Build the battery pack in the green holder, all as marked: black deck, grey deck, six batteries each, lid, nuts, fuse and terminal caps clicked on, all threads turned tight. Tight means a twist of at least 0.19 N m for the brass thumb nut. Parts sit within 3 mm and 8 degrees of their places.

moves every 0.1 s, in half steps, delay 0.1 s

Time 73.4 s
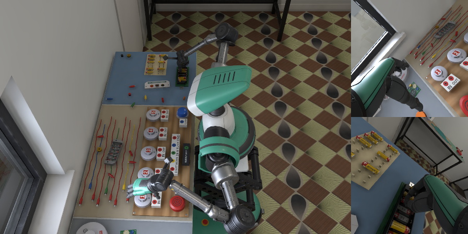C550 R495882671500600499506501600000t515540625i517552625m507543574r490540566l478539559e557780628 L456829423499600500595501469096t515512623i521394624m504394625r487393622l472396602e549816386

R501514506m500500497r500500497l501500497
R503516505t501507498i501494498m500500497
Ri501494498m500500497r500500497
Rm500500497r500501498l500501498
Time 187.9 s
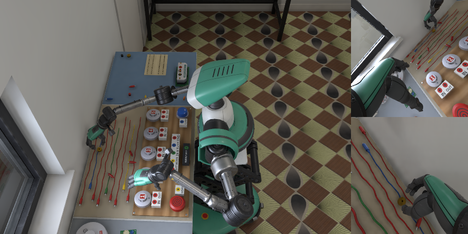C550 R382877520500600501407500463033t515523624i524571625m506571626r490540566l479539559e471844580 L456829433499600500595501469096t515512623i521394624m504394625r487393622l472396602e549816396

hold
hold
R500520502
R500538502
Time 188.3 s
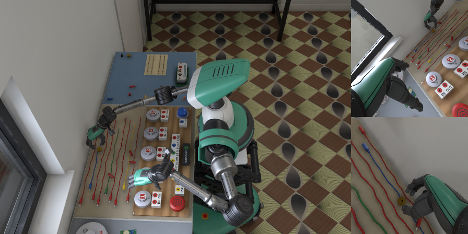C550 R382878521500600500407500463033t515523624i524571625m506571626r490540566l479539559e471845580 L456829434499600500595501470096t515512623i521394624m504394625r487393622l472396602e549816396

R500544502
R500536500
R500520500
hold
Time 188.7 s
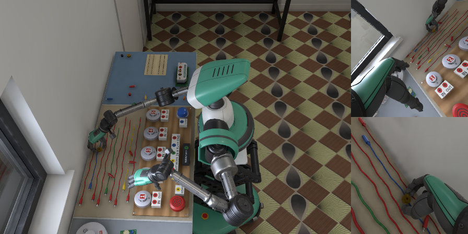C550 R382886521500600500407500463033t515523624i524571625m506571626r490540566l479539559e472848580 L456829434499600500595501470096t515512623i521394624m504394625r487393622l472396602e549816396

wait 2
Rt500506500i500494500m500494500
Rt500511500i500489500m500488500
Rt500512500i500488500m500488500
Rt500503499i500498499m500498499r500500499
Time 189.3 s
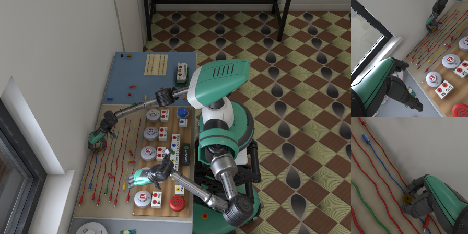C550 R382886521500600500407500463023t515528624i524566626m507565626r490540566l479539559e473848580 L456829434499600500595501469096t515512623i521394624m504394625r487393622l472396602e549816396

Rt501509497i499498498m499498497r500501498l500501499
Rt502516494i498496497m499496496r500500497l500500497
Rt502517495i499493498m499494497r500500497
Ri499491497m500492497r500500497l501500497
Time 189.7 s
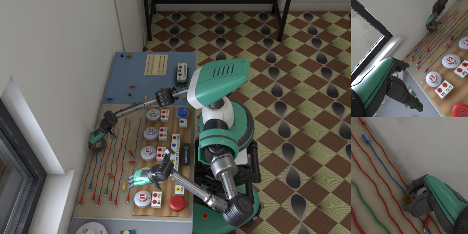C550 R382886521500600500407500463019t515530624i524565625m506564625r490541565l479539558e473848580 L456829434499600500595501469096t515512623i521394624m504394625r487393622l472396602e549816396

R502490500t501514496r500500497
R502478500r500500497l501501498
R500460500i498491498r500500497l500500498
R500442502e489472507
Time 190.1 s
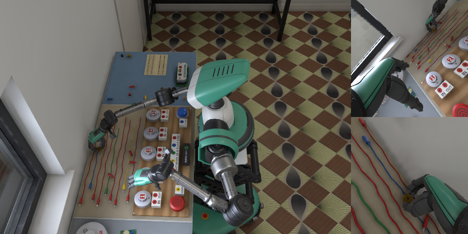C550 R382884521500600500407500463018t515531624i524564625m506563625r490540561l479540555e472848580 L456829434499600500595501469096t515512623i521394624m504394625r487393622l472396602e549816396

R505420503500494500500t501515495r500501497l500500498
R515400504500486500500
R536412506500470500500
R561446512500450500500r499501499l500501499
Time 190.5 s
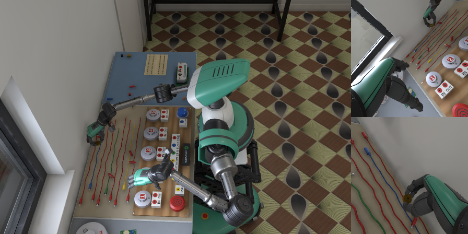C550 R383869521500600500409500458018t515531624i524564625m506563625r491541558l479540553e470842582 L456829434499600500595501469096t515512623i521394624m504394625r487393622l472396602e549816396

R570482516502442500500
R561496516500448498500
R540500511500464498500m500493498r500501499l500501499
R519502504
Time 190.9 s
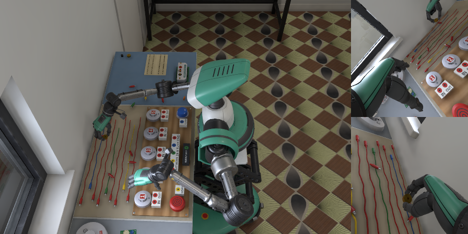C550 R396862524499600501429500429018t515531624i524564625m506563625r490542557l479541552e472844591 L456829434499600500595501469096t515512623i521394624m504394625r487393622l472396602e549816396

hold
hold
hold
B499499500
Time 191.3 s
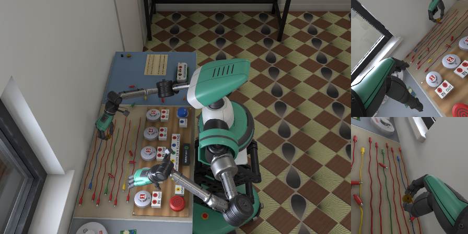C550 R398862525500600501435500424018t515531624i524564625m506563625r490542556l478542551e473845593 L456829433499600500595501470096t515512623i521394624m504394625r487393622l472396602e549816396

B498495501
R500498502 B496490503
B494485505
B491479506
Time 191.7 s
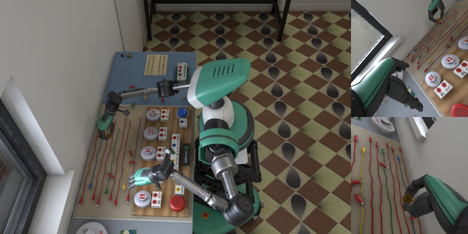C550 R399862525500600501435501424018t515531624i524564625m506563625r490542556l478542551e474845594 L457829434499600500595501470096t515512623i521394624m504394625r487393622l472396602e551816398

B489474507
B487469509
B485465510
B483461511
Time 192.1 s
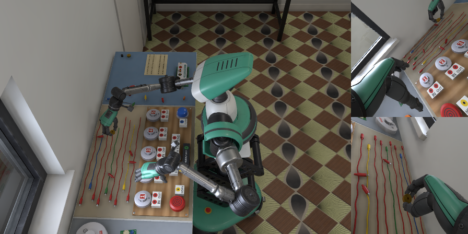C550 R404862533500600501436501423018t515531624i524564625m506563625r490542556l478542551e477845603 L464829443499600500596501472096t515512623i521394624m504394625r487393622l472396602e558816408

B482457512
B481453514
Rt500515495r500501499 B479450514
B478448515
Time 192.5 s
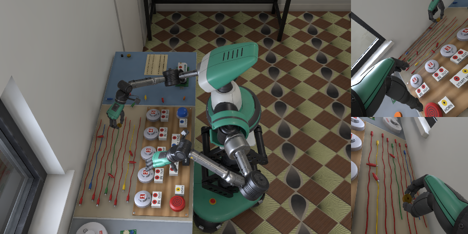C550 R412862545500600501439501421018t515531624i524564625m506563625r490542556l478542551e482845618 L475829457499600500597501475096t515512623i521394624m504394625r487393622l472396602e571816426

B477446515
B477444516
B476442516
B476442517
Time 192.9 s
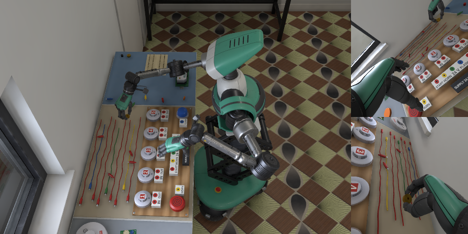C550 R422862561500600501443501418018t514531624i523564625m506563625r490543556l478542551e489845637 L489829476499600500598501480096t515512623i521394624m504394625r487393622l472396602e585816449

B476442517
B476442517
B476443516
B477444516
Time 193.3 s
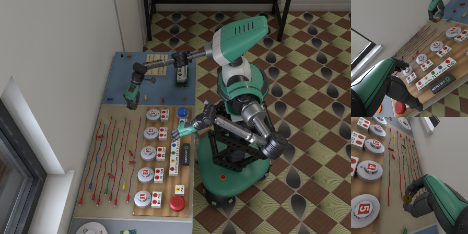C550 R431862579500600501447500415018t514531624i523564625m506563625r490543556l478542551e494845657 L502829498499600500599501484096t515512623i521394624m504394625r487393622l472396602e600816475

B478446515
B479448515
B480452514
B481455513
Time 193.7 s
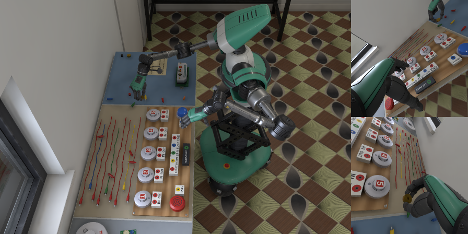C550 R439862596500600500451500413018t514531624i523564625m506563625r490543556l478542551e499845677 L514828518499600500599501489096t515512623i521394624m504394625r487393622l472396602e613816500

B482459512
B484462511
B486467509
R500500498 B488471508
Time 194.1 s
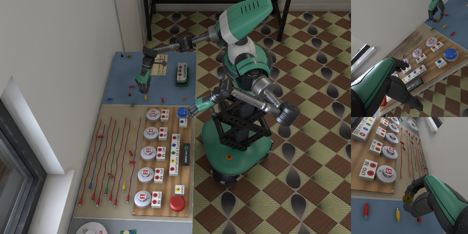C550 R445862609500600500454500411018t514531624i523564625m506563625r490543556l478542551e502845693 L523828534499600499600501493096t515512623i521394624m504394625r487393622l472396602e622816519

B490477507
B492481506
B494487503
B497492502
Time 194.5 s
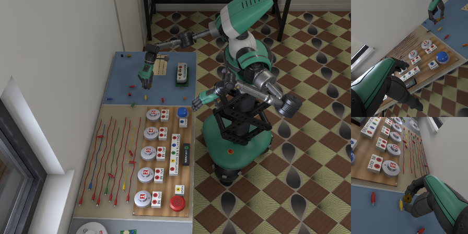C550 R448862617500600500456500410018t514531624i523564625m506563625r490543556l478542551e503845702 L527828544499600499600501495096t515512623i521394624m504394625r487393622l472396602e627816531

Rt502515495
hold
hold
hold
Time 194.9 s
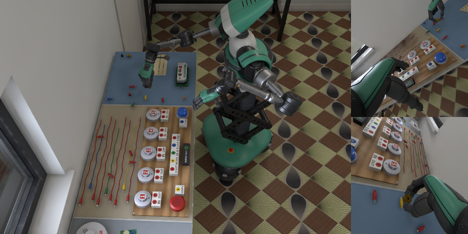C550 R449862619500600500456500410018t514531624i523564625m506563625r490543556l478542551e503845703 L528829545499600499600501495096t515512623i521394624m504394625r487393622l472396602e628816533

hold
hold
hold
hold
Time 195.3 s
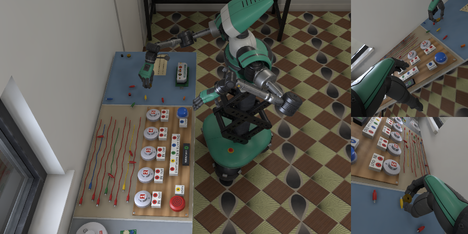C550 R449862619500600501456500410018t514531624i523564625m506563625r490543556l478542551e503845703 L528829545499600500600501495096t515512623i521394624m504394625r487393622l472396602e628816533

R522500513500480500500
R546500528500458500500
R566498542500440500500
R577498547500430500500
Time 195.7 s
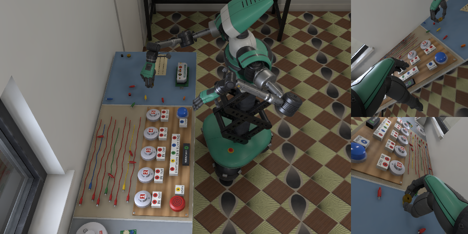C550 R453862621500600501469501405018t514531624i523564625m506563625r490543556l478542551e504847706 L528829545499600500600501495096t515512623i521394624m504394625r487393622l472396602e628816533

R584500552500424498500
R584502552501422498500
R584500552501420498500
R584500552501420498500
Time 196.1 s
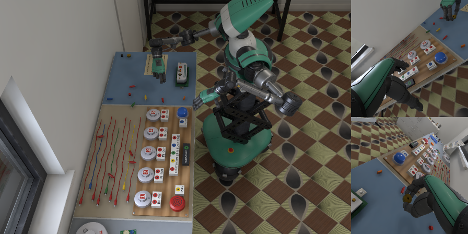C550 R470862631499600501521501402018t514531624i523564625m506563625r490543556l478542551e506850714 L528829545499600500600501495096t515512623i521394624m504394625r487393622l472396602e628816533

R583498552502420500500e501492531
R580500551502424500500e494468545
R568510543501438498500e492462545
R551520533501454498500e499480531
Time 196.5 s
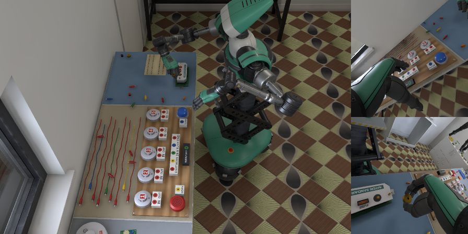C550 R486863642498600501570502428018t514531624i523564625m506563625r490543556l478542551e506849720 L528829545499600500600501495096t515512623i521394624m504394625r487393622l472396602e628816533

R527516518501474498500e501494512
hold
R500500502500498498500t503515496
hold
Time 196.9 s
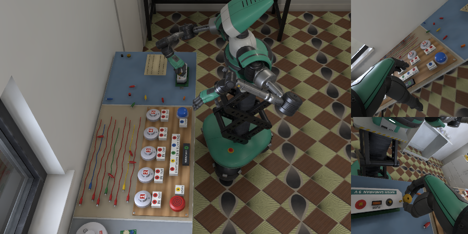C550 R493865647499600502583502445018t514531624i523564625m506563625r490543556l478542551e506846725 L528829545499600500600501495096t515512623i521394624m504394625r487393622l472396602e628816533

hold
R500500500
R500504500
R500508500
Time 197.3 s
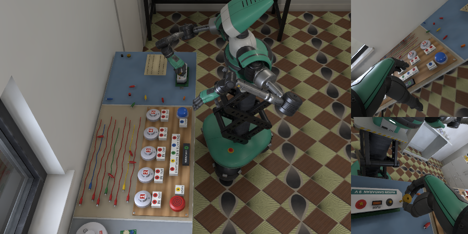C550 R493865647500600501584501445018t516530624i523564625m506563625r490543556l478542551e506846725 L528829545499600500600501495096t515512623i521394624m504394625r487393622l472396602e628816533

R500512502
R500512502
R500512502
R500510500t500515495
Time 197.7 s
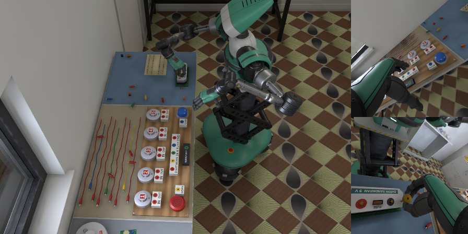C550 R493868647500600501584501445018t516530624i523564625m506563625r490543556l478542551e507847725 L528829545499600500600501495096t515512623i521394624m504394625r487393622l472396602e628816533

R500510500
R500510500
R500512502502500500500
R500512502
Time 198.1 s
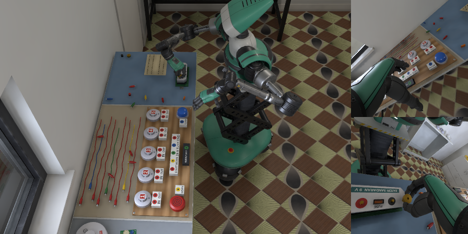C550 R493870647500600501584501445018t515531624i523564625m506563625r490543556l478542551e507848725 L528829545499600500600501495096t515512623i521394624m504394625r487393622l472396602e628816533

R500510500
R500510500
R500512502
hold
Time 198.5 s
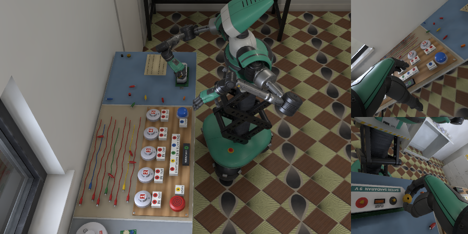C550 R493872647500600502584501445018t515531624i523564625m506563625r490543556l478542551e507849725 L528829545499600500600501495096t515512623i521394624m504394625r487393622l472396602e628816533

R500500500
hold
hold
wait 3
R499500502498522500500
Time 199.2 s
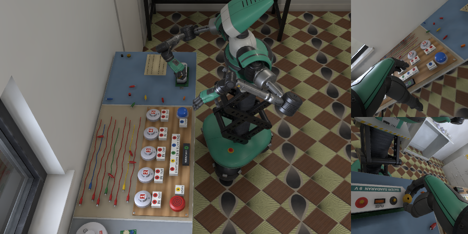C550 R493873647500600502584501445018t514531624i523564625m506563625r490543556l478542551e508849726 L528829545499600500600501495096t515512623i521394624m504394625r487393622l472396602e628816533

R499500502498544500500
R499500504500568502500
R497500505500582502500
R497500505500590500500
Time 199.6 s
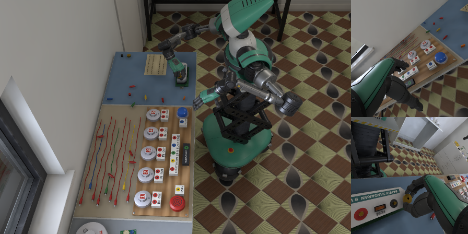C550 R493873647500600502565501424018t514531624i524564625m506563625r490543556l478542551e511851732 L528829545499600500600501495096t515512623i521394624m504394625r487393622l472396602e628816533

R499502506500592500500
R499502506498592500500
R499500506498590500500
R499500506500590500500t503513497i499490497
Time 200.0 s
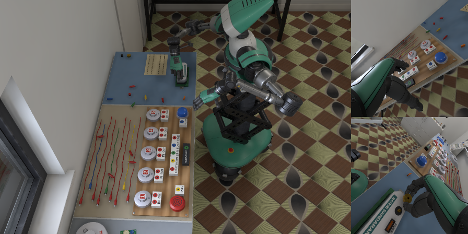C550 R494873647501600501506501400018t514531623i524564625m506564625r490543556l478542551e518851744 L528829545499600500600501495096t515512623i521394624m504394625r487393622l472396602e628816533

R501502504500592500500
R501502504500592502500
R503502503500586502500
R501502504500556500500
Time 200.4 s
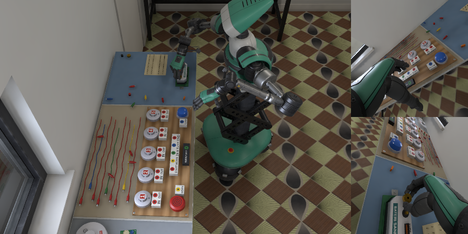C550 R494873647500600500444500417018t515532624i525565626m506564626r490543556l478542551e520852747 L528829545499600500600501495096t515512623i521394624m504394625r487393622l472396602e628816533

R501502504500524500500
hold
hold
R500500502500500500500
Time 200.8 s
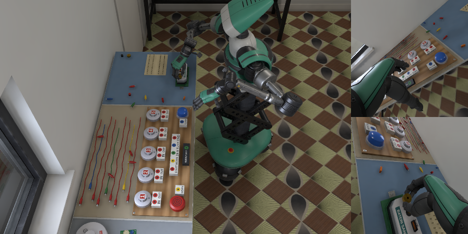C550 R494873647500600499425499434018t516531624i525565625m506564625r490543556l478542551e519854745 L528829545499600500600501495096t515512623i521394624m504394625r487393622l472396602e628816533

Rt500513496
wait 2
R500500502502498500500t500512496i498491497m500493497
R500502502502488500500t500505499i499496499m500497499
R502504501502450500500t500499500i500501500m500501500
R502502500502408500500t500499500
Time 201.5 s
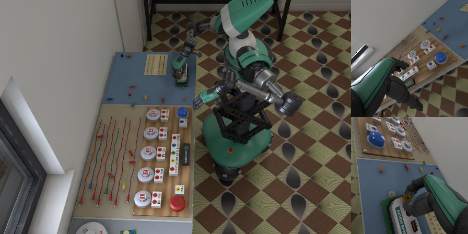C550 R494873647500600499427499431018t516531624i525565625m507564625r490543556l478542551e519854745 L528829545499600500600501495096t515512623i521394624m504394625r487393622l472396602e628816533

R502502500500388498500t500498500i500502500m500502500
R502500500498384499500t500498500i500502500m500502500
R502498500498382499500t500495500i500504500m500504500r500500501
R502498500500382500500m500504500r500499502l500499501
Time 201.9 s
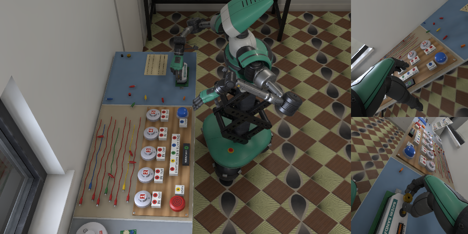C550 R494873647501600501490501400023t516529624i525568626m506567626r490543556l478542551e519851747 L528829545499600500600501495096t515512623i521394624m504394625r487393622l472396602e628816533

R500498498500382500500t499496500i499501500m500503499r500498506l500498505
R498500499500384500500m500501500r500499504l500499504
R498500499500384500500r500497505l501499506
R500500498500382500500m500499500r500498504e452450419
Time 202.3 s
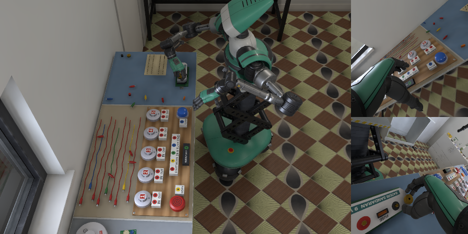C550 R494873647500600501568501427031t515524624i524570626m506571625r490541560l478540554e510850732 L528829545499600499600501495096t515512623i521394624m504394625r487393622l472396602e628816533

R500498498500382502500l501499504e450414430
R498498500500392502500r500500502l500500502e460404438
R498498500500432502500
Rr500501501e492476483
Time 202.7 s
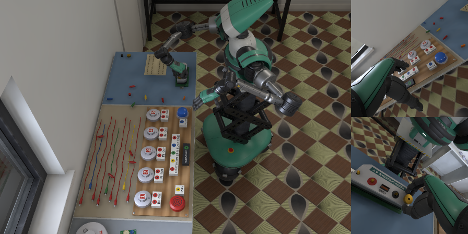C550 R494873647500600501600500501031t515524624i524570626m506570625r490539564l479539559e501836717 L528829545499600500600501495096t515512623i521394624m504394625r487393622l472396602e628816533

R500500502500496500500r500501501
Rr500501501
hold
Rt500502500i500496500m500497500
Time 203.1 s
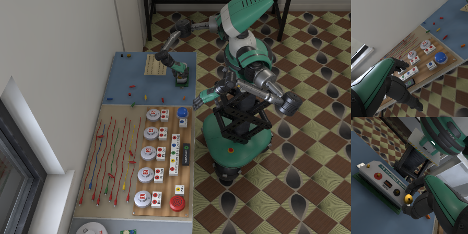C550 R494873648499600501599500513031t515524624i524570626m506570625r490540565l479539559e500833715 L528829545499600500600501495096t515512623i521394624m504394625r487393622l472396602e628816533

R500500500502502500500t500508500i500491500m500492500
R500500500t500511500i500488500m500488500e499490502
R500500500500504500500t500510500i500494500m500495500e499490504
R500500500500508500500t500502499m500498499e500496508
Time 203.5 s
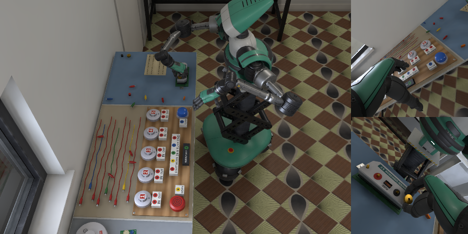C550 R494873647500600502599500512020t515529625i524563626m506564626r490540566l479539559e500832715 L528829545499600500600501495096t515512623i521394624m504394625r487393622l472396602e628816533

R500502500500522500500t501509497i499496498m500496497r500500499l500500499e504504517
R500502500500540500500t502515495i498492497m499492496r500500497l501500497
R498500500500562502500t502516495
R499500502500582502500t502512497i499495498m499494498r500500497e517506570
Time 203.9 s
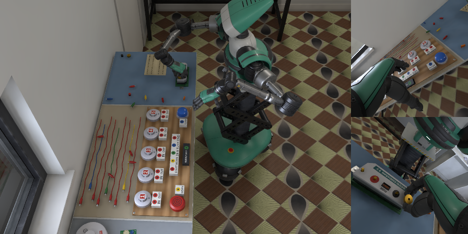C550 R494873647500600502600501496019t515529624i524561626m507564625r490540565l479539558e501832719 L528828545499600500600501495096t515512623i521394624m504394625r487393622l472396602e628816533

R501500504498590500500i499494498m500493498r500500497l500500498
R501500504498592500500t502513496m500492497l500500498
R499500502498594500500t502515495i498493497m500491496r500500497l500500498e534496580
R499500502500594500500t502516495i498492497m500490496r500500497l500501498
